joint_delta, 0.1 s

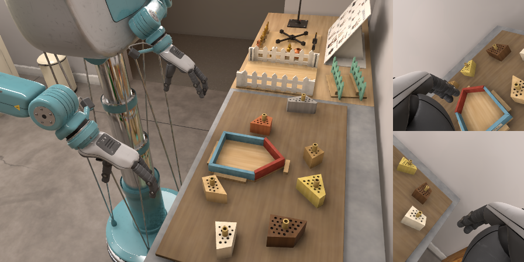R joints -33 47 9 108 39 -39 11, 303 -436 311, 0 0 -100, 100 0 0, 96, tips 15 -12 123, 24 105 124, 6 106 125. L joints 11 4 -71 99 -24 -87 71, 280 -48 301, 0 0 -100, -100 0 0, 96, tips 15 12 123, 24 -105 124, 6 -106 125. Torso joints 675. Base. Camera 637 -829 845, -30 71 -63, 94 33 -7

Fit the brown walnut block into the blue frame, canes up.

R509499492501497495500500i500499500m500500500 L501511504510506503495500i500501500 B500500500
